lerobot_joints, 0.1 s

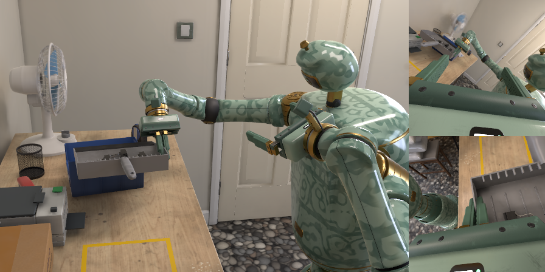R joints 86 39 -52 89 -103 105 -81, 544 -120 1032, -8 70 -71, 99 12 1, 3. L joints 45 64 22 130 -70 73 -6, 359 223 1259, 33 -94 -7, -86 -33 38, 110. Torso joints 239. Camera 689 1061 1585, -20 -90 -38, -98 20 4
{"right_j1.pos": 85.5, "right_j2.pos": 39.0, "right_j3.pos": -52.0, "right_j4.pos": 89.2, "right_j5.pos": -103.2, "right_j6.pos": 105.2, "right_j7.pos": -80.7, "right_grip.pos": 2, "left_j1.pos": 45.3, "left_j2.pos": 63.8, "left_j3.pos": 22.5, "left_j4.pos": 130.4, "left_j5.pos": -69.8, "left_j6.pos": 73.3, "left_j7.pos": -6.3, "left_grip.pos": 100, "t1.pos": 238.8}

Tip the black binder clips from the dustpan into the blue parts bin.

{"right_j1.pos": 87.2, "right_j2.pos": 39.7, "right_j3.pos": -53.4, "right_j4.pos": 83.9, "right_j5.pos": -102.5, "right_j6.pos": 107.3, "right_j7.pos": -87.6, "right_grip.pos": 0, "left_j1.pos": 45.2, "left_j2.pos": 63.8, "left_j3.pos": 22.6, "left_j4.pos": 130.5, "left_j5.pos": -69.8, "left_j6.pos": 73.4, "left_j7.pos": -6.3, "left_grip.pos": 100, "t1.pos": 238.9}
